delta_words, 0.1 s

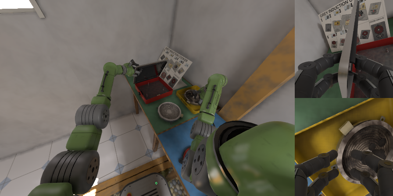R 405 574 534, 3 95 30, 0 -30 95, 21, tips 19 -17 146, 18 19 147, -18 18 147, -18 -17 146. L -68 400 701, 60 38 71, 53 49 -70, 1, tips 18 12 146, 18 -4 143, -18 -6 142, -18 11 145. Base. Head -20 46. Camera 649, 0 72 69, 100 0 0

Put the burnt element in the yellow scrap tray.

R left 21 up 13 near 12 ccw 16 tipleft 1 open 1t500499500i500499500m500501500r500500500 L up 1 tipaway 0 close 1t500488494i501514493m501518490r501478489 B500500500 E501500
